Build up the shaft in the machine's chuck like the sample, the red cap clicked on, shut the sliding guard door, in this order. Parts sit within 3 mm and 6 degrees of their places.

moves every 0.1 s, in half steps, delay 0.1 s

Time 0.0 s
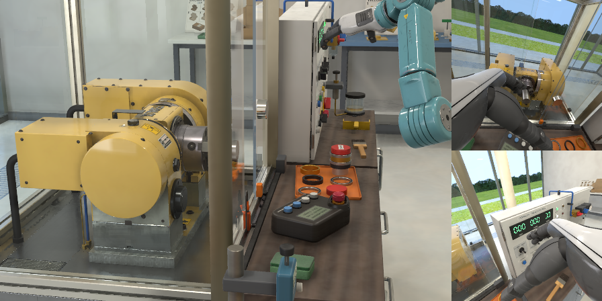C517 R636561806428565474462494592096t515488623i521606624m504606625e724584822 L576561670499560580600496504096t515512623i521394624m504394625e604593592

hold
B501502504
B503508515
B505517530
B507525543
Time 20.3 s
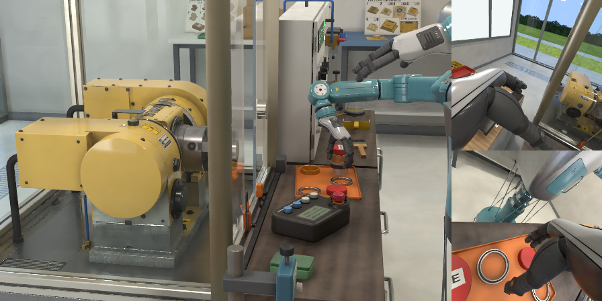C517 R591670770499600500545500411081t515499624i521595625m504595625e646615786 L576561576460560569585496552096t515512623i521394624m504394625e638593521

R514528517
R506512506
hold
R500500500
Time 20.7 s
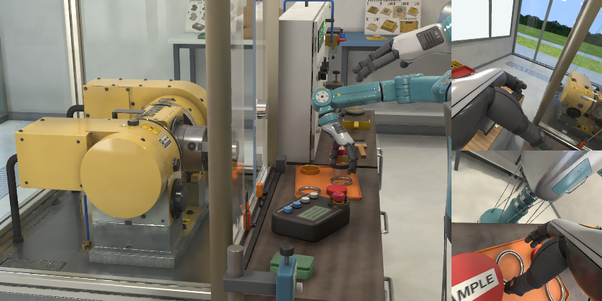C517 R594675774500600500545500411081t515499624i521595625m504595625e648616787 L576561575460560569585496552096t515512623i521394624m504394625e638593521

hold
R500504500
R499516499
R499532499
R497542500
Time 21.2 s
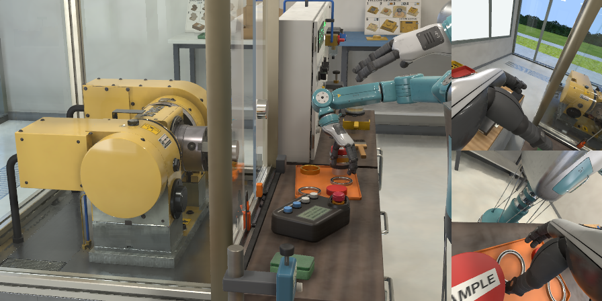C517 R594676774500600500545500411081t515499624i521595625m504595625e647616787 L576561575460560569585496552096t515512623i521394624m504394625e638593521

R500544500
R500534500
R500524500
R500512500
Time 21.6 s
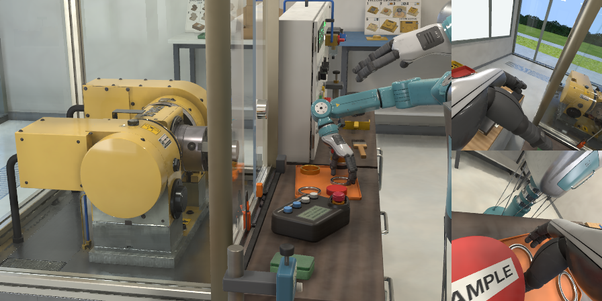C517 R594684774500600500545500411081t515499624i521595625m504595625e646619786 L576561576460560569585496552096t515512623i521394624m504394625e637593521

R500504500
hold
hold
R500502500501498501500t500506500i500495500m500494500
R500502500501496501500t500511500i500489500m500489500
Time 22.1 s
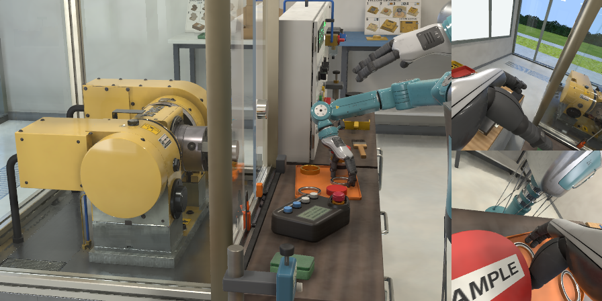C517 R594686773500600500545500411081t515499624i521595625m504595625e646620786 L576561575460560569585496552096t515512623i521394624m504394625e638593521

Rt500512500i500488500m500488500
R499500501t500503500i500499500m500499500
Rt501517499i499490500m500496500
Rt502534495i499480498m500491499
Rt503544490i499471496m500486498
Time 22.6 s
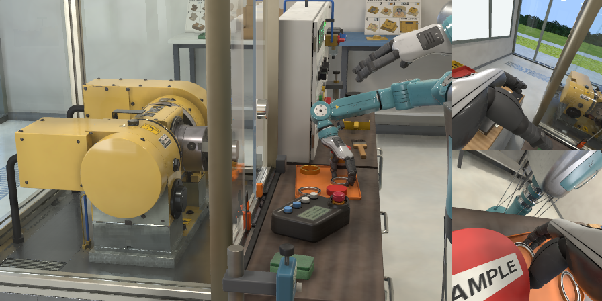C517 R594686774500600500547500412067t515506624i521588626m504588625e646620786 L576561575460560569585496552096t515512623i521394624m504394625e638593521

R500498500t503541491m501485498
R496480496t503543489i499468494m501482497
R491460489500500503500t503541490i499469495
R481444476503498511500t502538492i499472496m501484498
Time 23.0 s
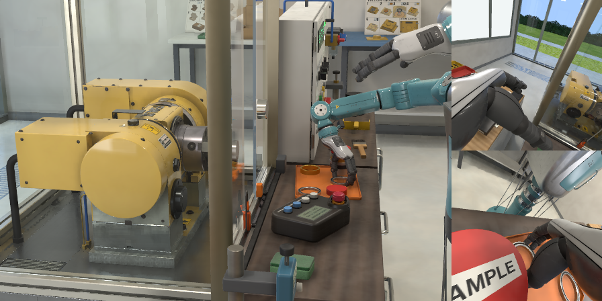C517 R593684773500600500547500412063t515509625i522587625m504588625e646620786 L576561576460560569585496552096t515512623i521394624m504394625e637593521

R476438468506498520500t502535493i499476497m500487498
R477448469507498521500t501530495i499480498m500489499
R481466476503498517500t501526496i499482498m500490499
R490484487502498510500t501523497i499484499m501491499
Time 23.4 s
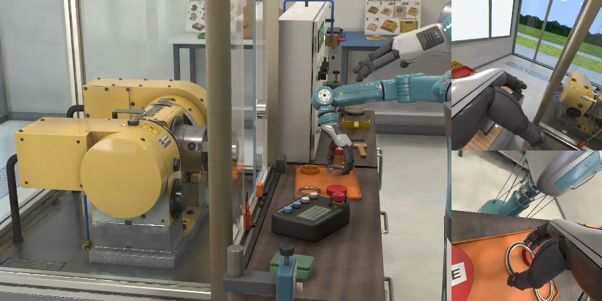C517 R589673768488599504547509412063t515508625i522586625m504587625e648615787 L576561575460560569585496552096t515512623i521394624m504394625e637593521

R497496494500500503500t501522498i499485499m501492499
Rt501523498i499484499m501491499
Rt502526497i499483499m500490499
Rt502532495i498479498m500489499
R494494494500500503500t503539492i498475497m500486498
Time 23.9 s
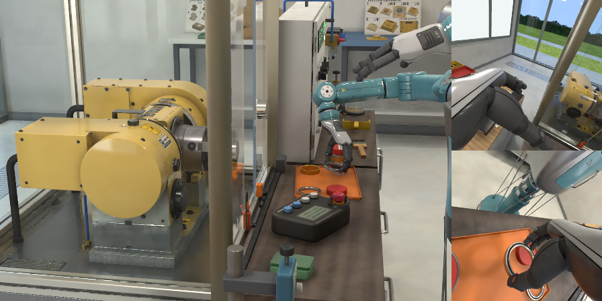C517 R587671766484599505547512413064t515507624i522586625m504587625e649614788 L576561576460560569585496552096t515512623i521394624m504394625e637593521

R484482482501500504500t503541491i499474496
R471472466504498513500
R461468451507498524500t503539492
R456468442510496532500t503537493i499476497m501487498
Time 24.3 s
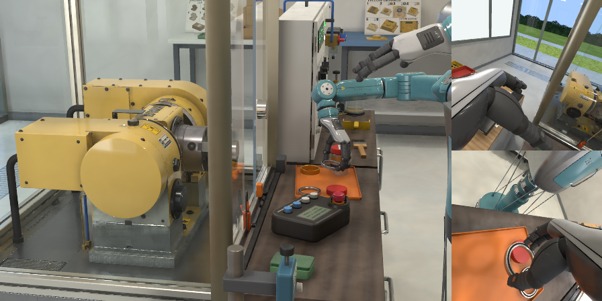C517 R584668762480598506547515413063t515508624i522586625m504587625e648614787 L576561576460560569585496552096t515512623i521394624m504394625e638593521

R454470441510496535500t502533494i498478497m501488498e494492500
R451472441509496537500t502531495i498480498m501489498
R450474442509496537500t502529496i498481498m500490498
R450476440509496537500t502527496i499482498
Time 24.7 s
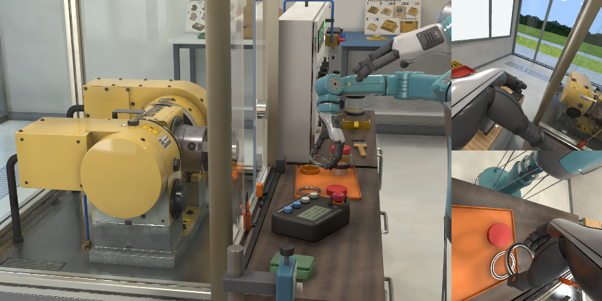C517 R573661750456589512543533416064t515508625i521586625m504587625e646613787 L576561575460560569585496552096t515512623i521394624m504394625e637593521

R449476441510496538500
R449478441510496538500t501526497i499483499m501491499
R447478443509496537500
R447478443509496537500t501529496i499481498m501490499
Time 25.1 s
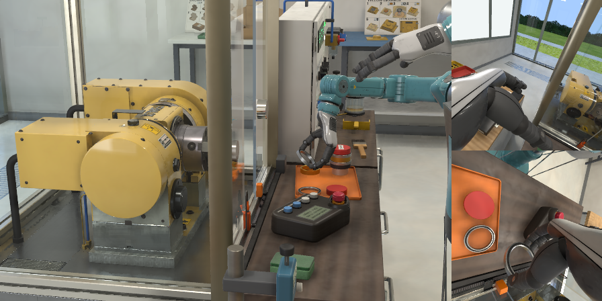C517 R561656738434573517534550421064t516507624i521586625m503587625e641616785 L576561575460560569585496552096t515512623i521394624m504394625e637593521

R447478443512496537500t501531495i499480498m501489499
R444480443512496537500t501533494i499478497m501488498
R443480444509496537500t501534494
R443480444509496537500
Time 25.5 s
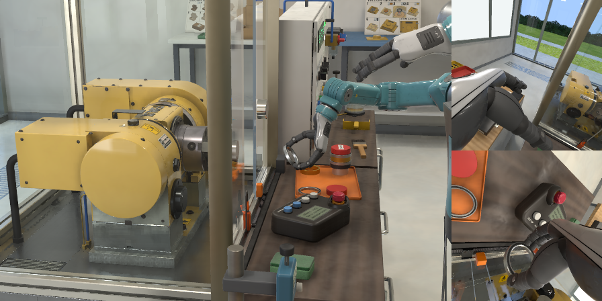C517 R549650726417551520521564426064t516508624i521586625m504587625e632621780 L576561575460560569585496552096t515512623i521394624m504394625e637593521

R443482447510496538500t501533494
R440482450510498538500e459526462
R439486451512498537500t501532495i499479498e461526459
R433486454510496535500e461526457
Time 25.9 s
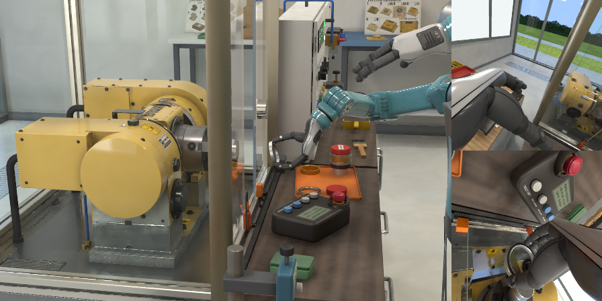C517 R536645715406526521504572431063t516508624i521586625m504587625e622628773 L576561576460560569585496552096t515512623i521394624m504394625e637593521

R430486457510496532500t501530495i499480498m501489498
R435490470509498525500
R446492484t501529496i499481498m500490499
R465496496501500504500
